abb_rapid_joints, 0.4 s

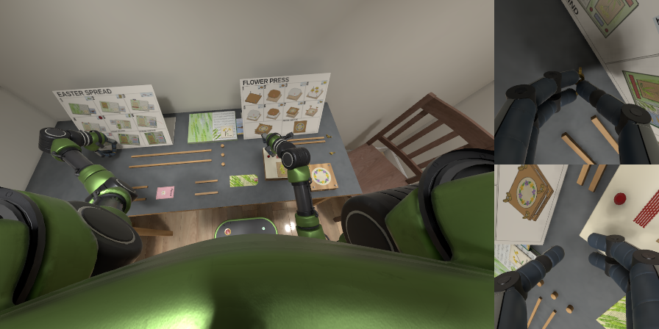R joints -6 -18 131 23 -49 147, 488 -135 105, 46 10 -88, -75 -49 -45, 25, tips 0 -22 146, 12 20 147, -12 20 147. L joints 48 36 62 41 -89 92, 553 642 48, 10 9 -99, 77 -64 2, 0, tips 0 8 144, 12 -6 146, -12 -6 146. Torso joints 598. Base. Camera 93 -3 781, 41 -4 -91, -9 -100 0
T_ROB_R: MoveAbsJ [-6.2,-17.8,130.8,23.4,-49.4,147.1], vmax, fine, tool0;
T_ROB_R: g_MoveTo 25.0;
T_ROB_R: Set_thumb [0.0,-22.0,145.6];
T_ROB_R: Set_index [11.5,20.3,146.9];
T_ROB_R: Set_middle [-11.5,20.1,147.0];
T_ROB_L: MoveAbsJ [48.4,36.0,62.1,40.9,-89.1,91.8], vmax, fine, tool0;
T_ROB_L: g_MoveTo 0.0;
T_ROB_L: Set_thumb [0.0,8.4,144.5];
T_ROB_L: Set_index [11.5,-6.2,146.1];
T_ROB_L: Set_middle [-11.5,-6.2,146.3];
Set_torso [598.3];
Set_base [0.0,0.0,0.0];

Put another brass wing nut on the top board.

T_ROB_R: MoveAbsJ [-6.2,-17.7,130.7,23.4,-49.4,147.1], vmax, fine, tool0;
T_ROB_R: g_MoveTo 24.9;
T_ROB_R: Set_thumb [0.0,-21.6,144.9];
T_ROB_R: Set_index [11.5,20.2,146.9];
T_ROB_R: Set_middle [-11.5,20.0,147.1];
T_ROB_L: MoveAbsJ [49.5,23.1,83.2,44.5,-80.7,83.3], vmax, fine, tool0;
T_ROB_L: Set_thumb [0.0,1.1,141.3];
T_ROB_L: Set_index [11.5,-1.1,143.6];
T_ROB_L: Set_middle [-11.5,-0.6,143.9];
Set_base [0.1,-0.1,0.0];
